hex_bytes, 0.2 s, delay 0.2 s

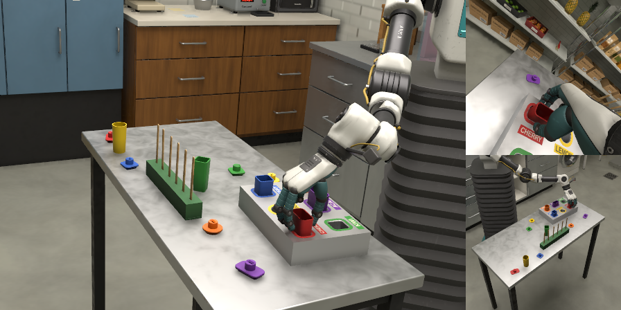R 181 568 1118, 1 100 0, -94 1 -35, 36, tips 15 21 125, 24 72 125, 6 72 125, -10 40 63, -21 39 58. Base. Camera 641, 3 36 93, 100 -7 0

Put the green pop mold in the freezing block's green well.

7FA8027828008008008E08017CA800800824801800832801800801811800800800800800800
